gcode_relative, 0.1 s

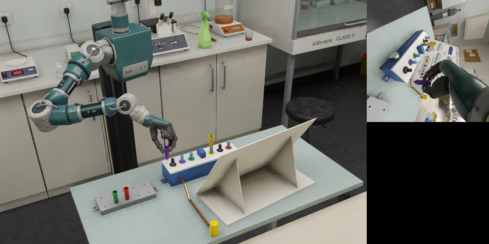R 546 -140 160, 59 -16 -79, 27 96 0, 10, tips 15 34 124, 24 59 126, 6 58 125, -10 42 57, -22 41 52. Base. Camera 1572 -827 968, -70 52 -49, 62 79 -4

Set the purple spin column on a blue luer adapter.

G91 G1 X-0.7 Y17.0 Z0.9 A-0.1 B0.7 C1.0 S0.0
M100 (ring) 0.1 0.9 0.0
